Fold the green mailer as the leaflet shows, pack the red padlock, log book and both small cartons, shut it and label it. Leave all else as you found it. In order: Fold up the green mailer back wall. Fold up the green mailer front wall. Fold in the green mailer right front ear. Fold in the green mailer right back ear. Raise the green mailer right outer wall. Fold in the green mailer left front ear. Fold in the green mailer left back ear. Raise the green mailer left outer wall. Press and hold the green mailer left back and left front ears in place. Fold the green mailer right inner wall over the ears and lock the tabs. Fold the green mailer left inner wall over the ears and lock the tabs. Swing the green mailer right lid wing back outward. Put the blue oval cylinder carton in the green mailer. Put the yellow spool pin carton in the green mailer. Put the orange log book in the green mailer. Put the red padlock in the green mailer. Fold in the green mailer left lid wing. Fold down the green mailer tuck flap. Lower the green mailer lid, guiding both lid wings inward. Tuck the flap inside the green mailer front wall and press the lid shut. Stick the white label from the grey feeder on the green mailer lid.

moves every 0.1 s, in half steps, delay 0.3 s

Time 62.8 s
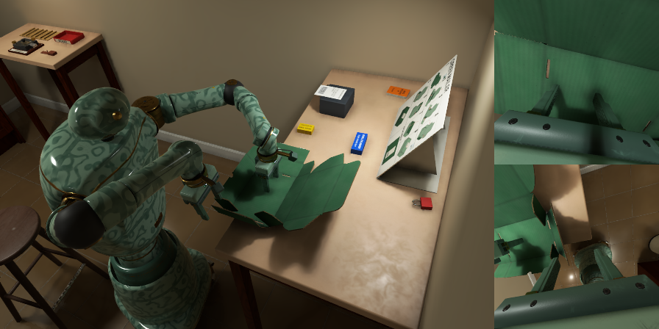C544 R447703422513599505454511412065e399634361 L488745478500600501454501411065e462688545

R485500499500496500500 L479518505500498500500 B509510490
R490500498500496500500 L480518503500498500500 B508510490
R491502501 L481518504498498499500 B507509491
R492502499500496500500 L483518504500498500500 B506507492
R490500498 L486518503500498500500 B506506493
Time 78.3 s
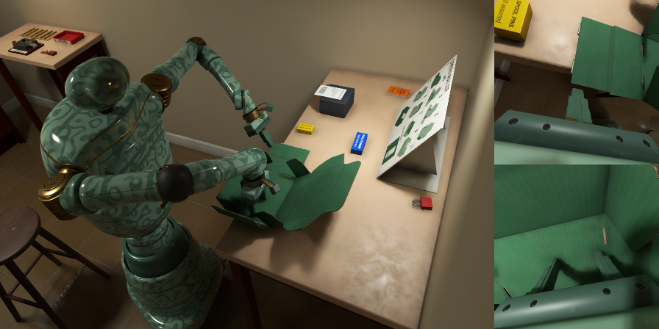C544 R477743452501600500454501411065e434655403 L490749531543583465452488413000e424669599

L513448500499500502500
L507430503500502504500
L505430498499504508500
L502432488498504512500
L498434478496504516500
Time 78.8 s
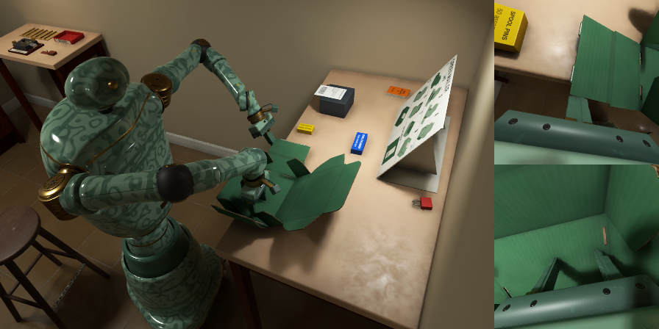C544 R477743452501600500454501411065e434655403 L494746528542583465452487413000e429671597

R496518499 L495436468496504516500
L493440461496504518500
L490446453497504520500
L488452446497506520500
L486456441499506521500e550496476
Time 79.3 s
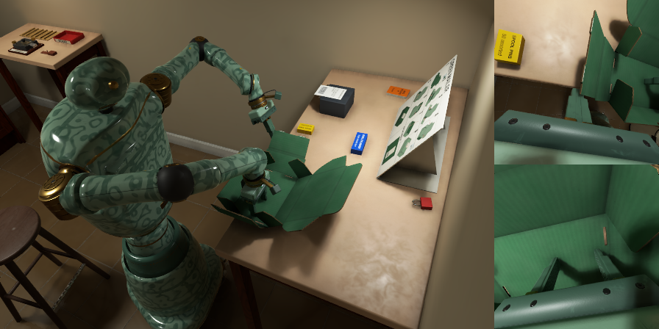C544 R477743452501600500453501412065e434655403 L493728522530587461451479415000e430668597

L484460441498506523500e552490470
L478466438500504522500
L472474438503504520500
L470482437504504519500
L472490438503504516500
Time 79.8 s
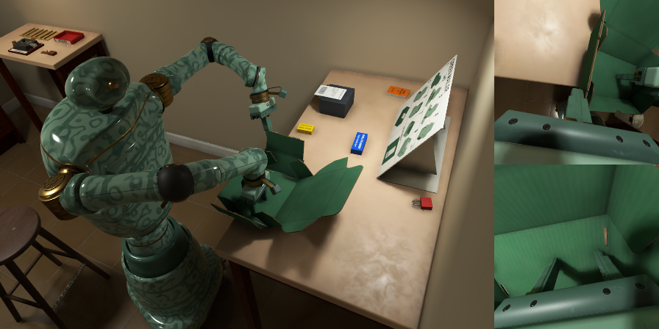C544 R477743452501600500453501412065e434655403 L490718510513590459453469418000e439668592

L471496440503504514500
L472502444505502510500
L482502463
L497500490501500503500
L517500530
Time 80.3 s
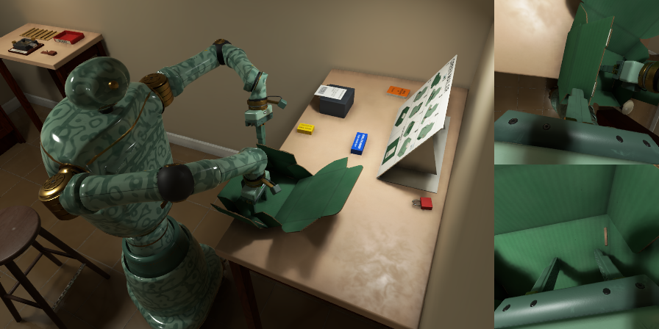C544 R477743452501600500453501412065e434655403 L482715493498593463455466417000e454666580

L534502564503500499500
L540512581506500496500
L539522583508500497500
L537536578510498495500
L534546575511498493500
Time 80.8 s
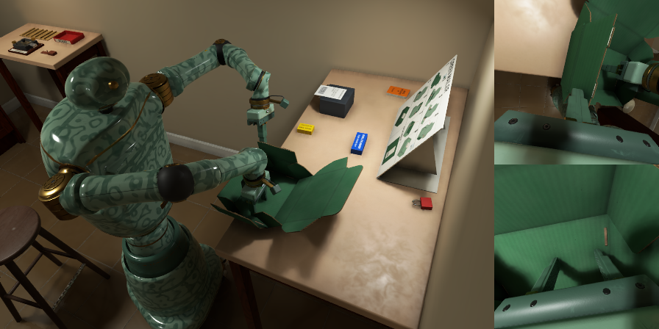C544 R477743452501600500453501412065e434655403 L486715502498594465455468417000e450667583

L532550574511498493500
L529546571510500495500
L519530546508500497500
hold
hold
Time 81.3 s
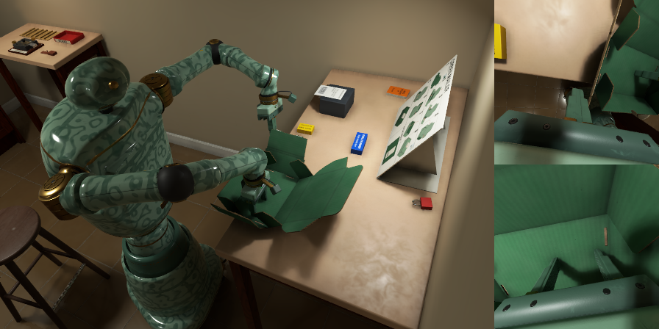C544 R477743452501600500453501412065e434655403 L494725520502596473454476414000e445669588

hold
hold
L526468516504506500500
L548436527511510498540e523478483
L549416512517502500540
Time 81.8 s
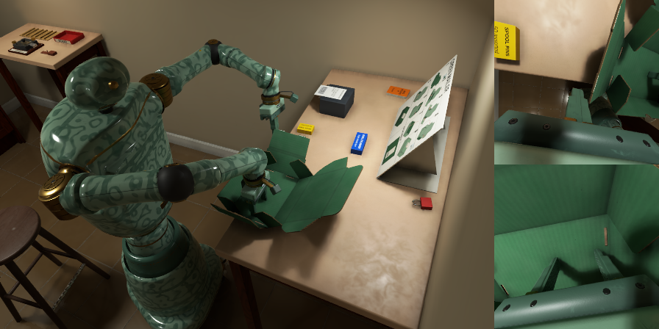C544 R477743452501600500453501412065e434655403 L495728524503597475454479414000e443669589

L535416487518488504540
L516444470514468509540
L501478462508450512540
L494498459504442512535
L494500459502440511500
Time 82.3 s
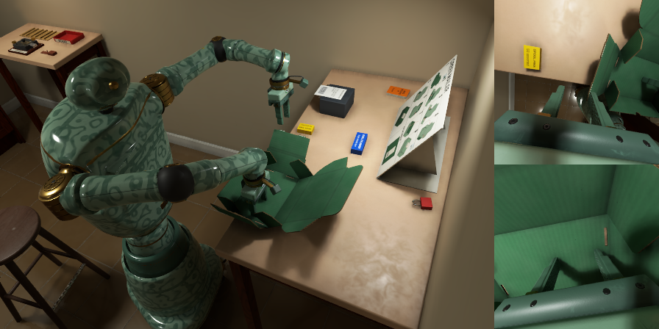C544 R477743452501600500453501412065e434655403 L505711525502599485456488411060e450664584

L494500459502440511500
L494500459504440512500
L495502457504440512500
L497504452503440514500
L505508442507442515500
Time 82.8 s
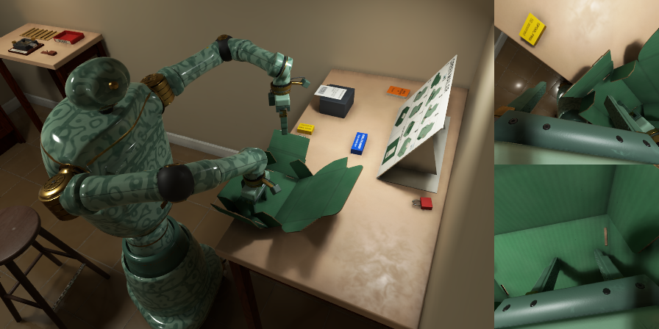C544 R477743452501600500453501412065e434655403 L503710514498600490513491401110e458659574

L513510432510444519500
L519514422512444519500
L520516418514444520500
L522522419514448520500
L520528424512452519500
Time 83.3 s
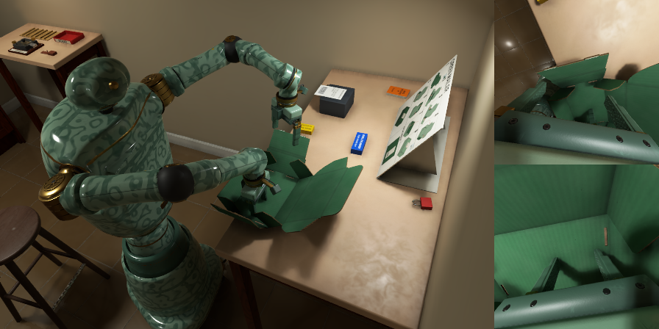C544 R477743452501600500453501412065e434655403 L505712498487599495562504421110e467654558

L514540452507470511500
L505546481503488503500
L501534498500498500500
hold
hold
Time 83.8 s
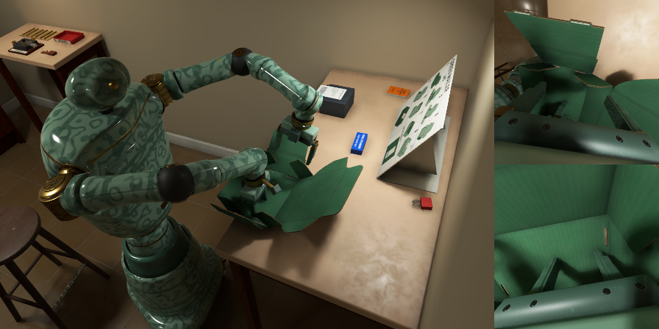C544 R477743452501600500453501412065e434655404 L508719483476597498582519446110e473655538

L502500501
L502502501
L500508500
L500516500
L500518500
L499514502
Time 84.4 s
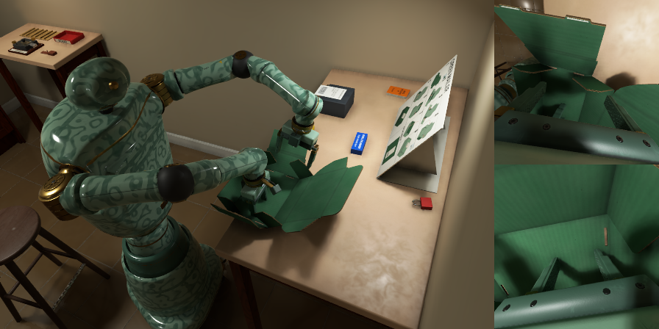C544 R477743452501600500453501412065e434655403 L508722483476597498582519447110e474657538

L489504507
L479496511499502497500
L474494514
L473496515498502499500
L473498515499502502500
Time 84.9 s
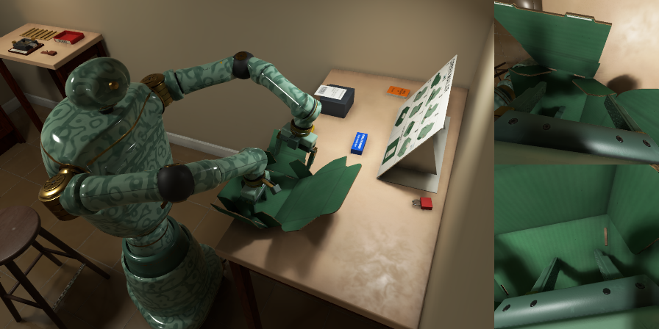C544 R477743452501600500453501412065e434655403 L507725484476597498582519446110e474659539

L473500515501504503500
L470502517
L470506518502502505500
L466508521502504507500
L466510521502504507500
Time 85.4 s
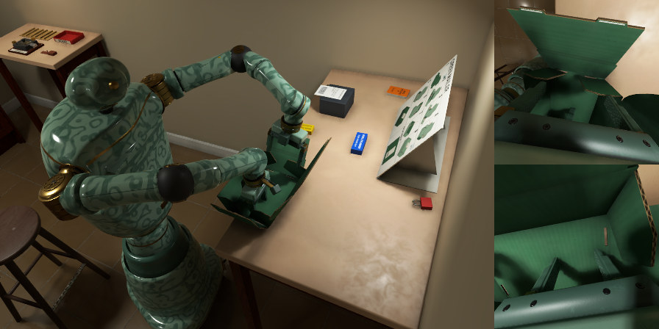C544 R477743452501600500453501412065e434655403 L499724488477597498581518444110e471657548

L477514515497502497500
L491516507492498486496
L497514503491498484500
L500512500493498489500
L503512493497492492500
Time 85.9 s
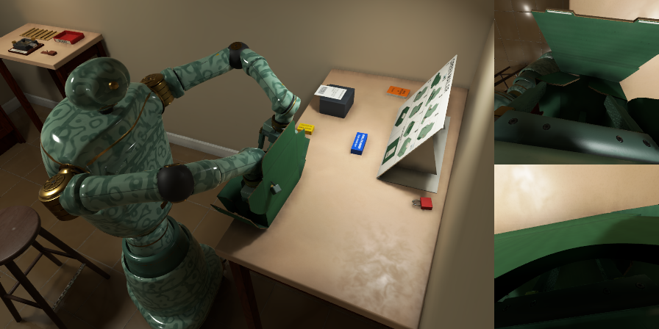C544 R477743452501600500453501412065e434655403 L493726492480598495581514442107e469658557

L507512488500484496487
L509514488498486495500
L512514492497494492486e499502502
L513518494493498489500e497506507
L511516493492498486481e495510513
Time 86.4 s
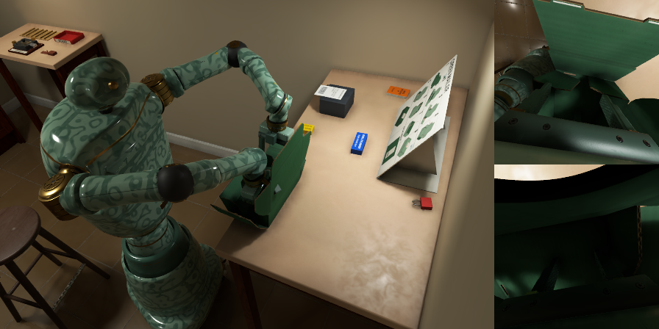C544 R477743452501600500453501412065e434655403 L493726491487599491585506448092e467658559

L505514498493500491500e496510511
hold
hold
L502508501501500498500
hold
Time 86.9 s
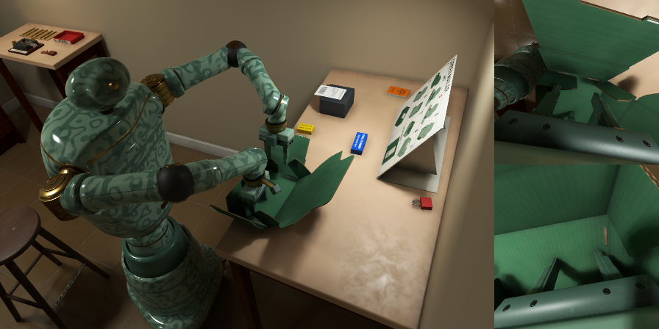C544 R477743452501600500453501412065e434655403 L495728490495599486586497449059e467659561

hold
L503484503500500500500
L506462507503500503540
L519450501505500508540
L529456492508500514537
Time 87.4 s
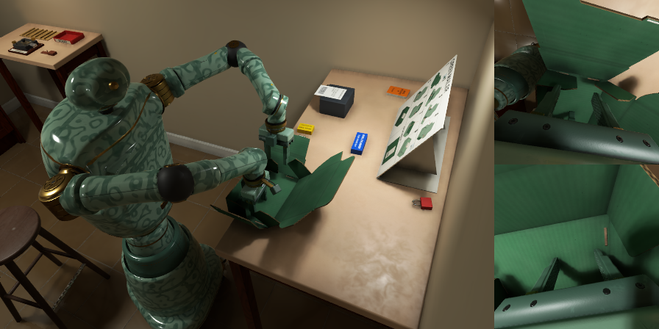C544 R477743452501600500453501412065e434655403 L495728490495599487586497449059e467659561

L544466480511502521500
L552478475512502524500
L541506477510502519500
L522530487507502509500
L510528497503500503500
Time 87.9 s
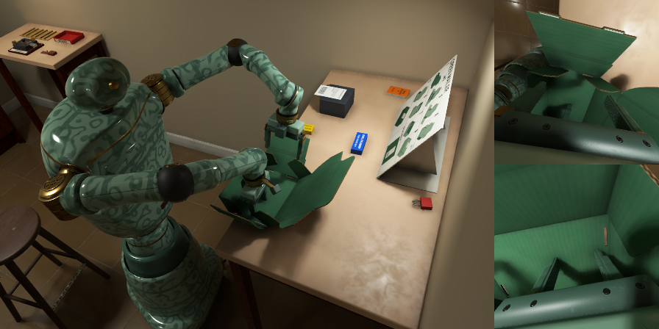C544 R477743452501600500453501412065e434655403 L503717487481598494585514449110e471653548

hold
hold
hold
hold
L500508500
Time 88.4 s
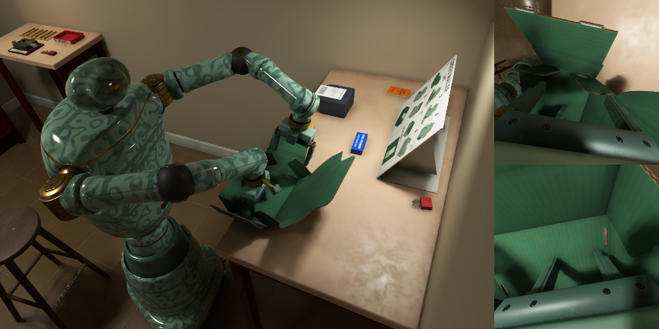C544 R477743452501600500453501412065e434655403 L506721486476597497584519449110e473656541

L502516501
L502518501
L500514500
L490508503
L480500507499502497500
L475500510498504499500
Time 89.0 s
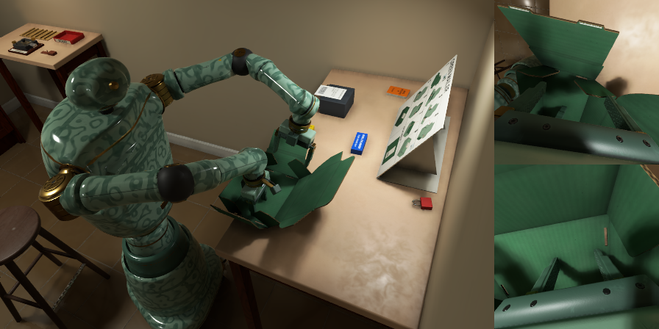C544 R477743452501600500453501412065e434655403 L507723486476597497584519450110e473657542

L474500512499506502500
L475502510499506502500
L475502510501506503500
L474504512500504504500
L473506515502504505500
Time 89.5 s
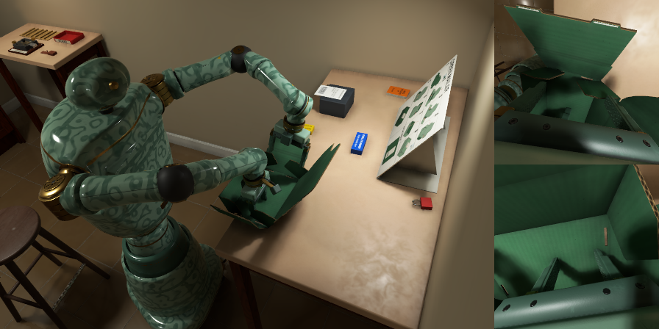C544 R477743452501600500453501412065e434655403 L502724488478597497583517447110e472657546

L472508517
L475512516501502503496
L486514510496500494500
L494516504490500486494
L499514502491498484500
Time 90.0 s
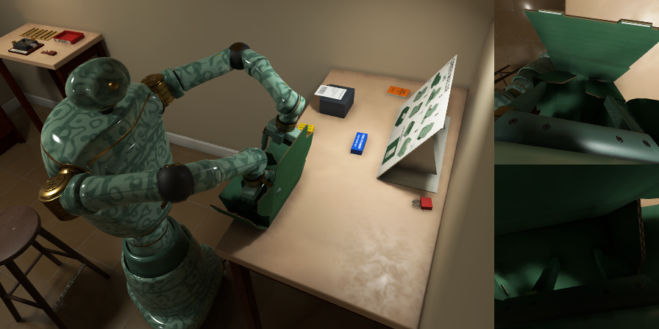C544 R477743452501600500453501412065e434655403 L495724491476597498581519444110e470656552

L500510500492498486500
L502508494497492492500
L504512491498488495490
L508514490498490495500
L509516493496494494487
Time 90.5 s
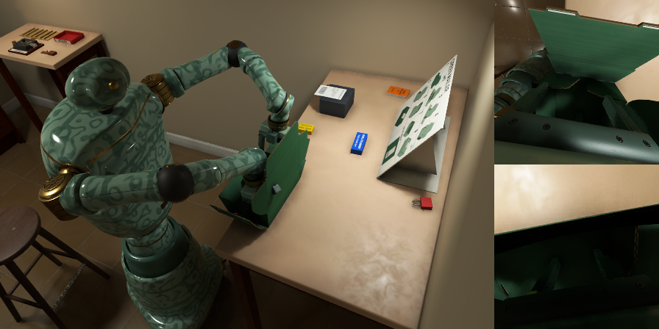C544 R477743452501600500453501412065e434655403 L493727492486599492583507444104e467658559

L508518495495496492500
L506516496493498489480
hold
hold
hold
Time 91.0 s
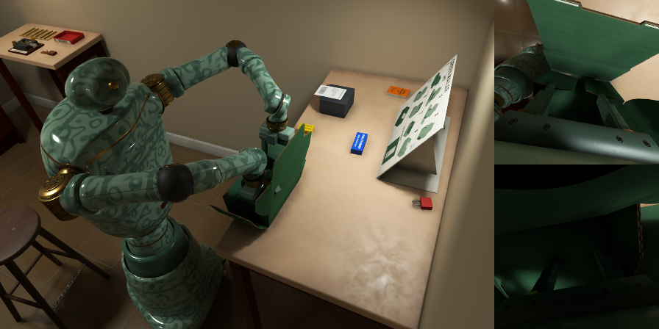C544 R477743452501600500453501412065e434655403 L495727490493599488586500450080e467659560

R494496500 L503512499
R494470500 L503516499
R493430502500504500500 L503520499
R489400500500508500460 L503522499
R482390487503508497460 L503526499
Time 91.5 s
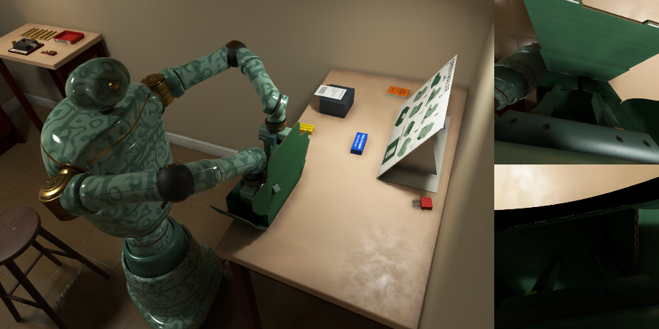C544 R476741452500600500454500411065e434653403 L495728490495599486586497450060e466659562

R476394472505504493460 L503528499
R469400458506502489500 L503530499
R463408452507500488500
R450428440506500483464e431434416
R442452427503500480500
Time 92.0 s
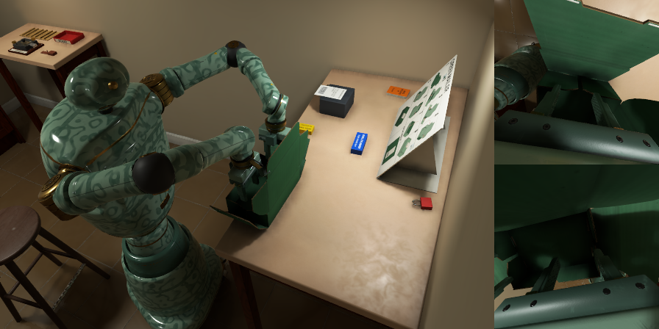C544 R471717449505600502450505414051e428638396 L495728490495599486586498450059e466659561

R444480410502500484500
R458504403500500487500
R479528413499502491500
R497546435498502493500
R515558467501500496500
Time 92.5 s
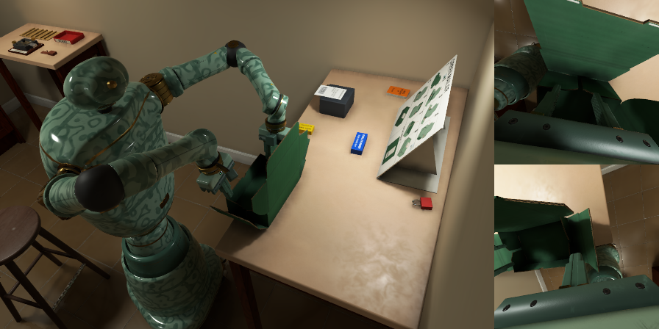C544 R458703431521598506452516414000e410624374 L495728490495599487586498450059e467659561

R524560492
R521540501
R512516502
hold
hold
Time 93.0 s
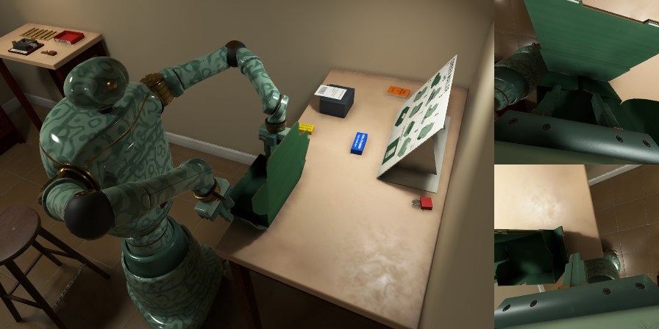C544 R458716420526596507452519414000e406630363 L495728490495599487586498449059e467659561

hold
hold
R504502500
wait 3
R512498519506500496512
R520494538512500492540
R516502536515498482500
R510512525516498476526e495514485
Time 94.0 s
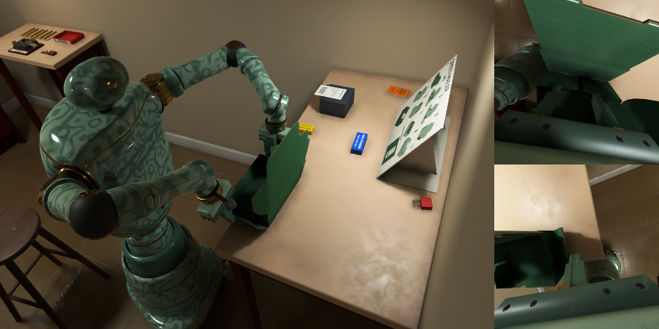C544 R459716420526596507452519414000e407631363 L495728490495599487586498449059e467659561

R511518528515498478500e503518493
R520516538509498482500
R528512540505498487500
R531510542503498493500
R532510540502498494500
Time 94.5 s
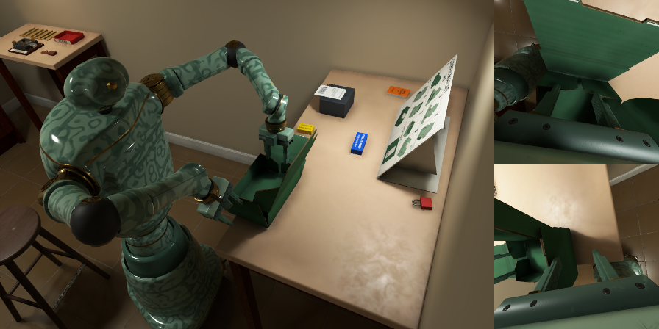C544 R462717427542589518456537418059e408634362 L495728490495599487586497449060e467659561

R532512535501500496497
R527516530500500496500
R522522521
R520522516499500497500
R518524513499502497500
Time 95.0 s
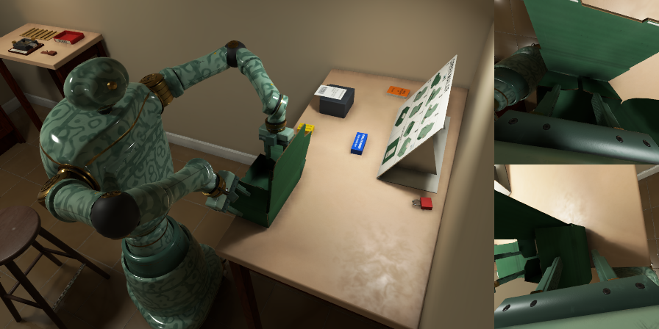C544 R468719437547586520460541418055e415637368 L495728490495599487586497449059e467659561

R519524512494502500500
R517524511490502503503
R517526511488504504500
R516528508485504505493
R515532501475506510500
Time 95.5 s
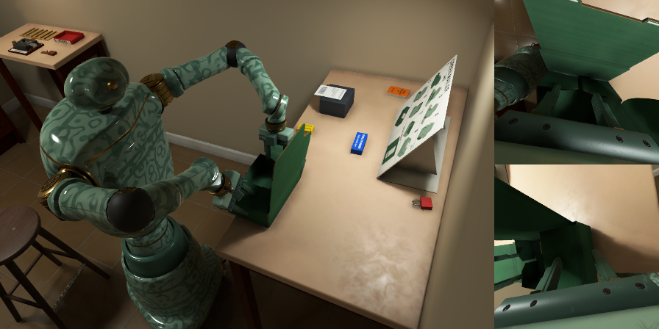C544 R472724441549586517460540417057e420640373 L495728490495599487586497449059e467659561

R512538492464508516487
R510538485461510517500
R509534482465508513490
R508528479471506508487
R507524481479504505500
